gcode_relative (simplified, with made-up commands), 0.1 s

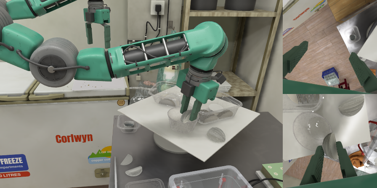R 404 -551 1060, 3 16 -99, -22 -96 -16, 30. L 473 -60 1198, 0 0 -100, 0 -100 0, 104. Base. Camera -156 -832 1424, 69 58 -43, 65 -76 1

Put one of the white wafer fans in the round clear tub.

T1 G91 G1 X5.8 Y4.3 Z-1.3 A0.1 B0.0 C6.4 S19.7
